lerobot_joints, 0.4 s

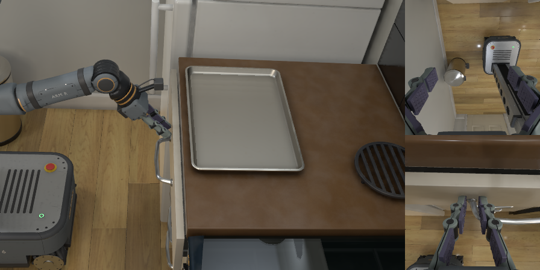R joints -2 13 110 10 -67 5, 559 -263 75, 66 0 -75, 0 -100 0, 19. L joints 1 139 116 136 -72 17, 402 338 385, 0 0 -100, 0 -100 0, 106. Torso joints 715. Camera 503 -1301 1077, 11 71 -70, 99 -6 9
{"right_j1.pos": -1.5, "right_j2.pos": 12.6, "right_j3.pos": 109.6, "right_j4.pos": 10.2, "right_j5.pos": -66.6, "right_j6.pos": 4.5, "right_grip.pos": 18, "left_j1.pos": 1.1, "left_j2.pos": 139.0, "left_j3.pos": 115.8, "left_j4.pos": 136.3, "left_j5.pos": -71.8, "left_j6.pos": 17.5, "left_grip.pos": 100, "t1.pos": 714.6}

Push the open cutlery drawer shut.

{"right_j1.pos": 5.0, "right_j2.pos": 10.1, "right_j3.pos": 100.3, "right_j4.pos": 9.0, "right_j5.pos": -60.1, "right_j6.pos": 2.0, "right_grip.pos": 18, "left_j1.pos": 1.1, "left_j2.pos": 139.1, "left_j3.pos": 115.8, "left_j4.pos": 136.4, "left_j5.pos": -71.9, "left_j6.pos": 17.5, "left_grip.pos": 100, "t1.pos": 714.6}
